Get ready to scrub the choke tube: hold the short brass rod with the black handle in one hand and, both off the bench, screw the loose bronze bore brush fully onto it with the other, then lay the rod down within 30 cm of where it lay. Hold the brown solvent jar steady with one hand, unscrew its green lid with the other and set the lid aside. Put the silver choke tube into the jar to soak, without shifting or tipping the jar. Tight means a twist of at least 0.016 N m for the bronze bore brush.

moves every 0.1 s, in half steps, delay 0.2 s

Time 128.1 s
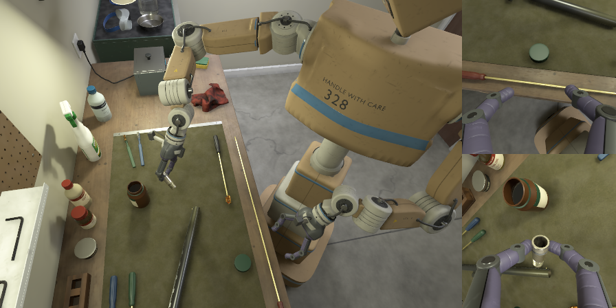C554 R450693370462587468525543587017t500484645i500518646e474618445 L549703319443579478465500594072t500545646i500456646e647668331

R465470488520482557500e500504464
R461474487524484557500
R459478485526486556500
R459480485528488556500
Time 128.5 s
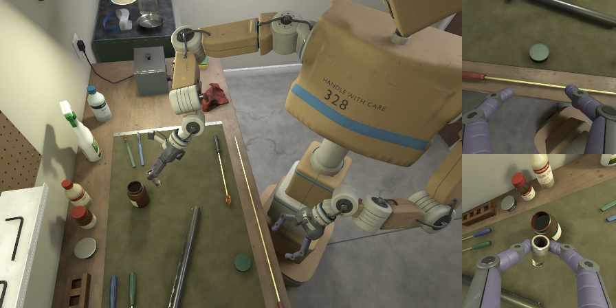C554 R441687367433568471494534594017t500484645i500518646e474619439 L549703319443579478465500594072t500545646i500456646e647668331

R459482485530490554500
R463486488527494546500
R476488494518498533500
R488490497511498519500
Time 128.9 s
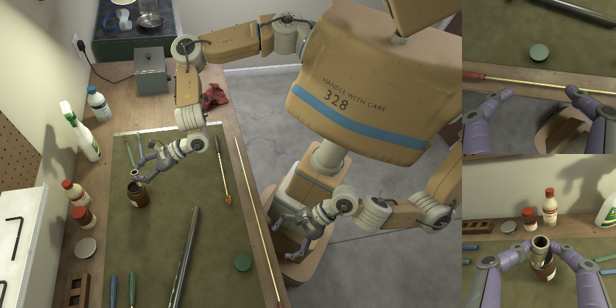C554 R431683364413544477479507597017t500484645i500518646e475619429 L549703319443579478465500593072t500545646i500456646e647668331

R496492498
hold
hold
R504506500502500496500
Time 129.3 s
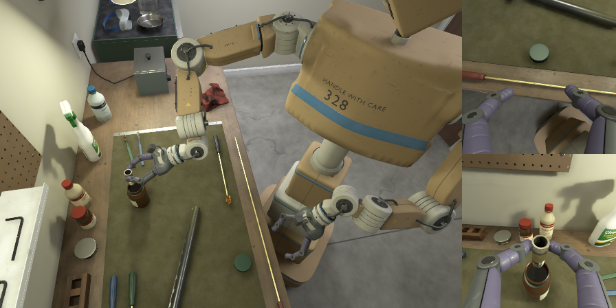C554 R429682364410537479477500597017t500484645i500518646e475618426 L549703319443579478465500594072t500545646i500456646e647668331

R504518500503500490500
R504526500
R504528500502500498500
R504528500
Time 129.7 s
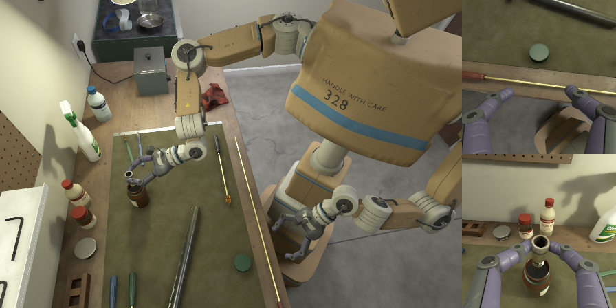C554 R429686363412542479477500597017t500484645i500518646e476619425 L549703319443579478465500594072t500545646i500456646e647668331

R504528502
R504528502
R504528502
R504524500
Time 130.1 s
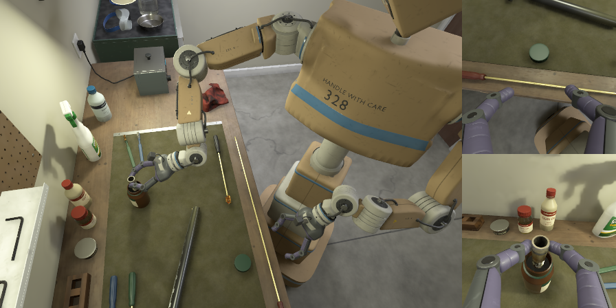C554 R429693363411542480477499597017t500484645i500518646e477622422 L549703319443579478465500594072t500545646i500456646e647668331

R504520502
R504510502
hold
hold
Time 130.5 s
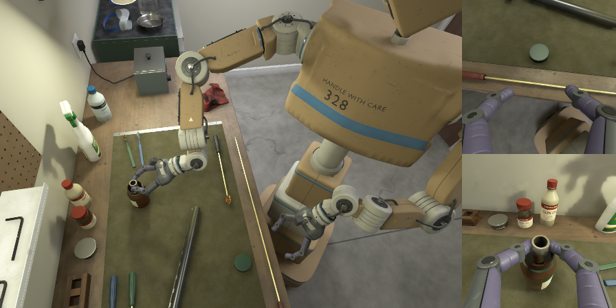C554 R429699363412542480477499597017t500484645i500518646e479624419 L549703319443579478465500594072t500545646i500456646e647668331

Rt500522489i500467483
Rt500508497i500488496
Rt500499500i500501500
Rt500497500i500503500
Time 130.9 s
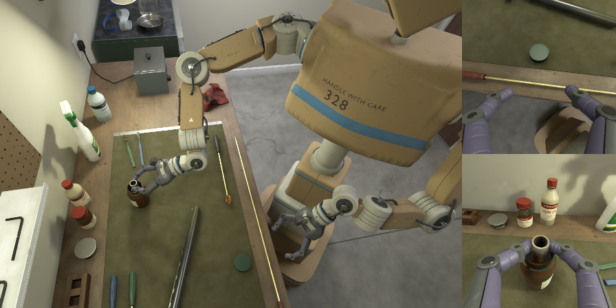C554 R429699363412542480477499597018t500484646i500519646e479624419 L549703319443579478465500594072t500545646i500456646e647668331

Rt500495500i500504500
Rt500489500i500509500
Ri500507500
Rt500494500
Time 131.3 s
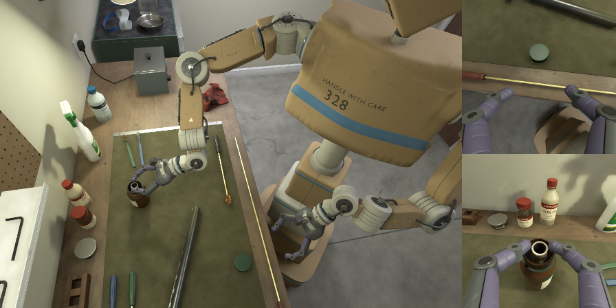C554 R429698363412542480477500597030t500477646i500524647e478624419 L549703319443579478465500594072t500545646i500456646e647668331

Ri500501500
hold
R504494500
R508484501
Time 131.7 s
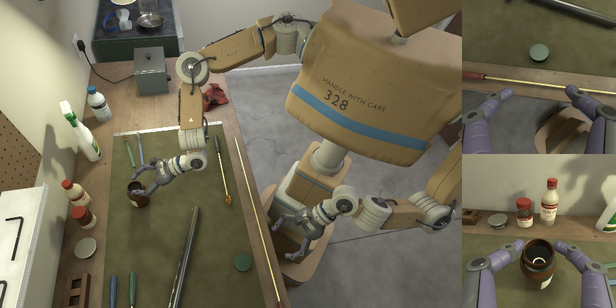C554 R429698363412542480477499597040t500471646i500528647e478624419 L549703319443579478465500594072t500545646i500456646e647668331

R514474503
R522462507
R535456510
R559462512
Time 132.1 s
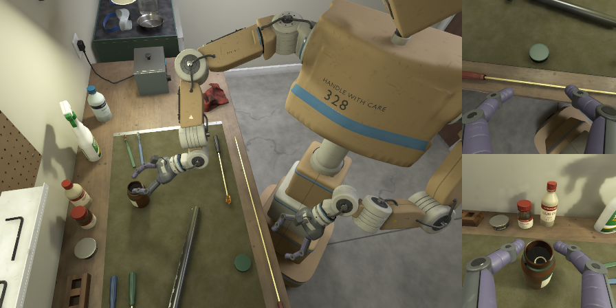C554 R431694364412542479477500597040t500471646i500528647e477623422 L549703319443579478465500594072t500545646i500456646e647668331

R579474517
R588478520
R581480519e529574544
R563486516
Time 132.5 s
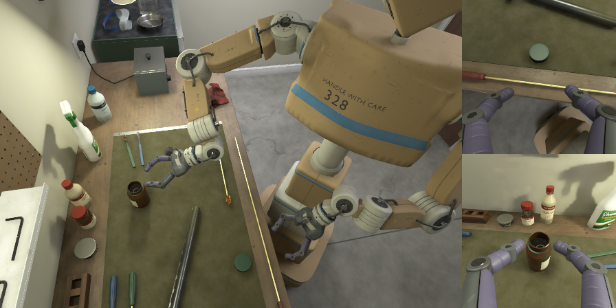C554 R446688367412543479477500597040t500471646i500528647e480634432 L549703319443579478465500594072t500545646i500456646e647668331

R543490511
R522494505
hold
hold
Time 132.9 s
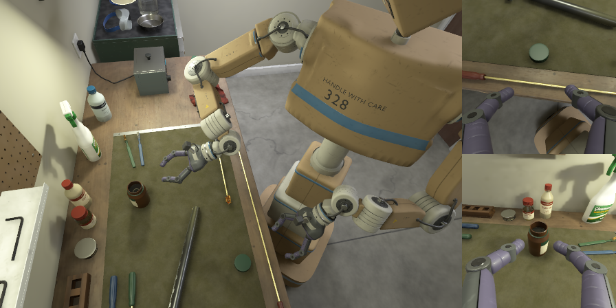C554 R455686370412542480477499597040t500471646i500528647e483641437 L549703319443579478465500594072t500545646i500456646e646668331

hold
hold
hold
hold
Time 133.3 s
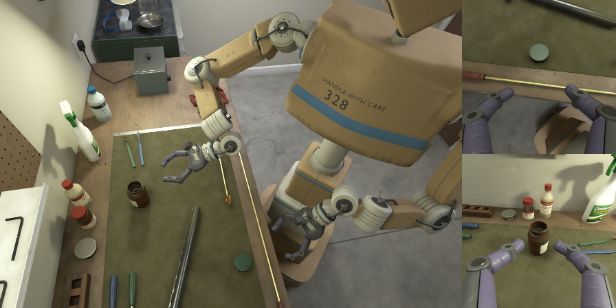C554 R455686370412542480477499597040t500471646i500528647e483641437 L549703319443579478465500594072t500545646i500456646e646668331

R504498500
hold
hold
hold
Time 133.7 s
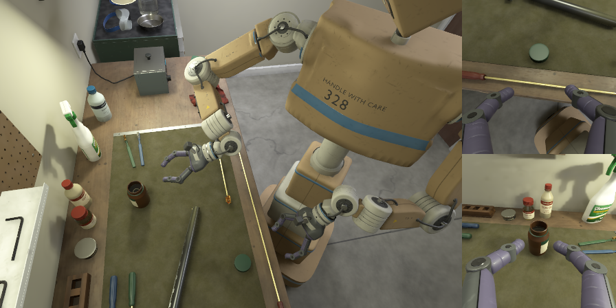C554 R455686369412542480477499597040t500471646i500528647e483641437 L549703319443579478465500594072t500545646i500456646e647668331

hold
hold
hold
hold
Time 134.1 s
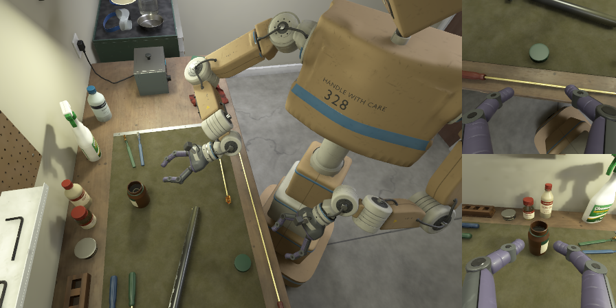C554 R455686369412542480477499597040t500471646i500528647e483641437 L549703319443579478465500594072t500545646i500456646e647668331

hold
hold
hold
hold
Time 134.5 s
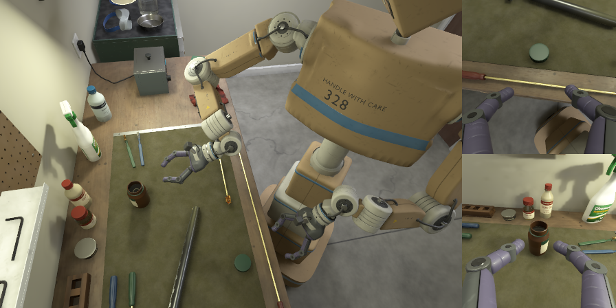C554 R455686369412542480477499597040t500471646i500528647e483641437 L549703319443579478465500594072t500545646i500456646e647668331

hold
hold
hold
hold
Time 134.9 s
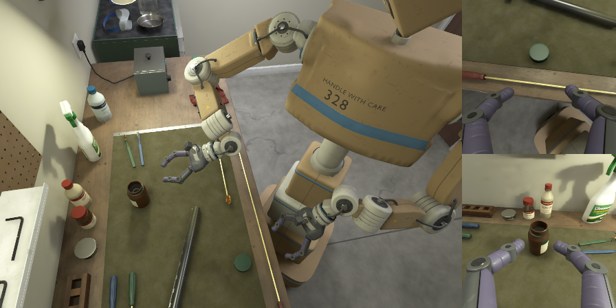C554 R455686369412542480477499597040t500471646i500528647e483641437 L549703319443579478465500594072t500545646i500456646e647668331

hold
hold
hold
hold
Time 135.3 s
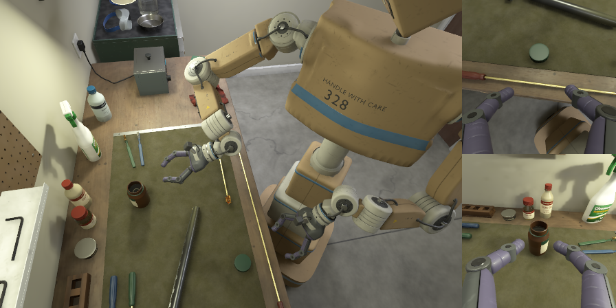C554 R455686369412542480477499597040t500471646i500528647e483641437 L549703319443579478465500594072t500545646i500456646e647668331

done
